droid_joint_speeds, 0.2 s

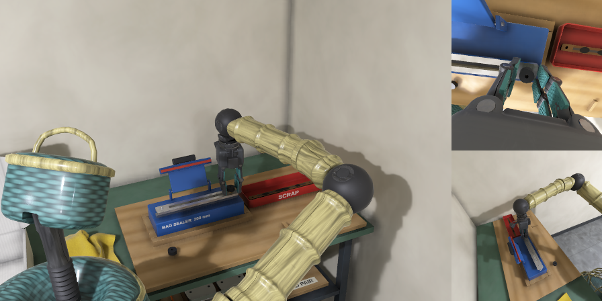R joints 118 33 73 93 113 87 26, 776 -91 954, 1 1 -100, 51 -86 -1, 36. Torso joints 435. Camera -472 -502 1777, 84 28 -47, 30 -95 -3

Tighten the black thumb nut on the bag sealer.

[-0.13, 0.01, 0.18, -0.03, -0.10, 0.15, -1.96, 0.68, 0.000]
